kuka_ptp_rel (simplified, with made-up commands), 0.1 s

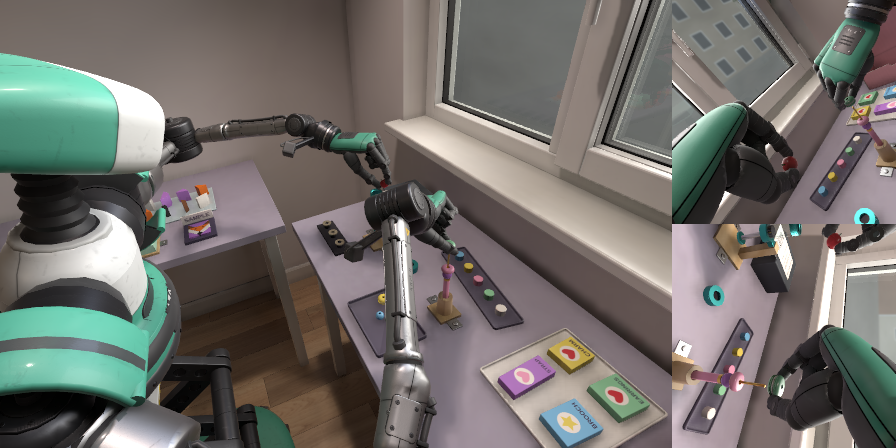R joints 80 34 -59 106 47 -67 -21, 620 -39 182, 61 -21 -77, 33 94 0, 9, tips 15 30 124, 15 62 125, 7 44 63, -10 43 57, -22 42 51. L joints 97 72 -80 110 111 -26 -23, 587 153 231, 37 -42 -83, -55 62 -56, 5, tips 14 -33 124, 17 -59 126, 7 -45 63, -10 -43 56, -22 -42 51. Torso joints 166. Base. Camera 289 -452 603, 24 78 -57, 93 -36 -11

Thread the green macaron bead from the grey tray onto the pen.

R: GRIP(0.0)
R: SET_thumb({thumb_x 0.0, thumb_y -1.6, thumb_z 0.5})
R: SET_index({index_x 0.0, index_y 1.8, index_z 0.4})
R: SET_middle({middle_x -0.9, middle_y 0.0, middle_z 1.1})
L: GRIP(0.0)
